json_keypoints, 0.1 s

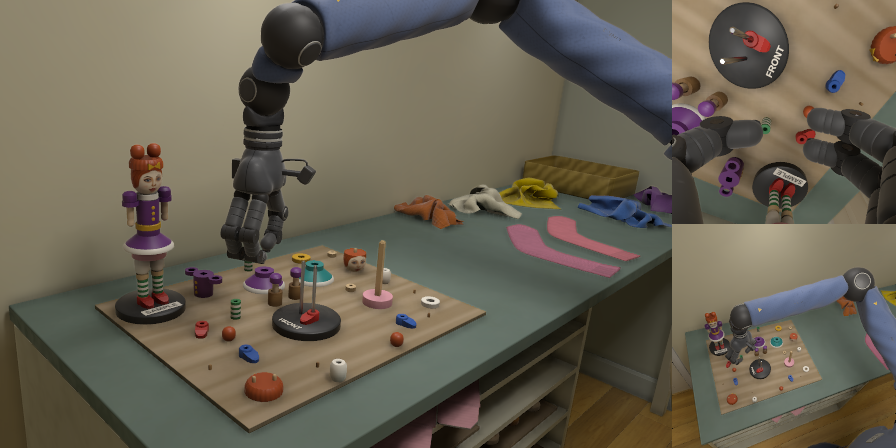R 800 120 145, -1 2 -100, -15 99 2, 36, tips 0 -30 158, 15 29 161, -15 29 160. Camera 290 885 488, 42 -86 -30, -89 -46 6
{"arm": {"points": [800.6, 117.8, 264.8, 804.4, 92.4, 144.3, 795.7, 147.8, 145.4], "thumb": [0.0, -29.8, 158.3], "index": [15.2, 28.9, 160.5], "middle": [-15.2, 28.7, 160.5]}}

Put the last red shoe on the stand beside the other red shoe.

{"arm": {"points": [831.3, 143.0, 233.6, 839.0, 117.3, 113.3, 824.0, 171.6, 113.9], "index": [15.2, 28.3, 160.4], "middle": [-15.2, 29.2, 160.4]}}
